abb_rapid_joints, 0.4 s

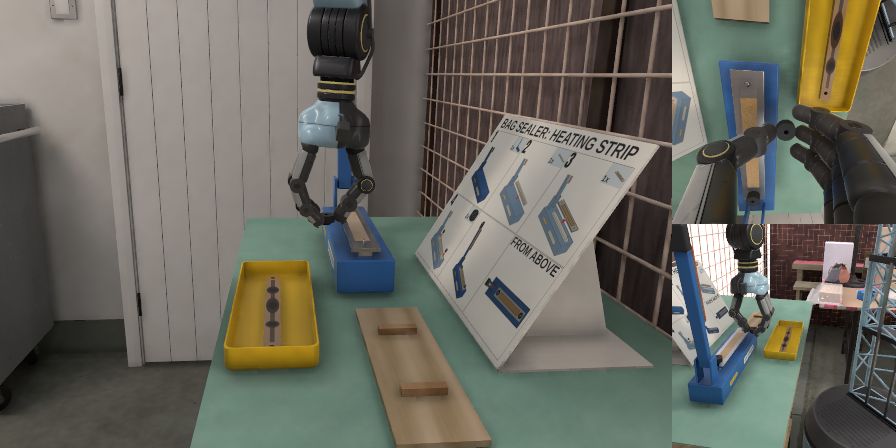R joints 13 59 10 114 -34 13 -114, 603 -33 876, -4 3 -100, -76 64 5, 23, tips 0 -21 175, 30 19 177, 0 25 178, -30 20 177. Torso joints 733. Camera -19 -658 1094, 69 67 -27, 70 -71 2
MoveAbsJ [13.2,58.6,10.2,113.7,-33.7,13.0,-114.3], vmax, fine, tool0;
g_MoveTo 23.2;
Set_thumb [0.0,-21.4,174.9];
Set_index [30.3,18.6,177.3];
Set_middle [0.0,25.1,178.4];
Set_ring [-30.3,20.4,177.1];
Set_torso [733.4];

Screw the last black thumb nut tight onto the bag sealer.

MoveAbsJ [21.9,59.4,11.4,111.8,-36.0,15.1,-120.3], vmax, fine, tool0;
g_MoveTo 8.6;
Set_thumb [0.0,-18.1,173.6];
Set_index [30.3,19.3,177.4];
Set_middle [0.0,19.1,176.9];
Set_ring [-30.3,21.1,177.1];
Set_torso [732.4];
